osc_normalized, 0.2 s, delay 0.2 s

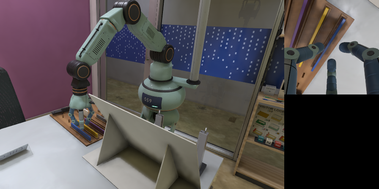R 534 -107 79, -1 0 -100, 98 -18 -1, 31, tips 0 -24 147, 21 12 147, -20 12 147. Base. Camera 994 461 491, -82 -47 -34, -52 85 7

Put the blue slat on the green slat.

[0.004, 0.002, -0.076, 0.000, 0.000, 0.000, 0.70, 0.000, 0.022, -0.006, -0.022, -0.016, -0.009, 0.022, -0.017, -0.007, 0.000, 0.000, 0.000]
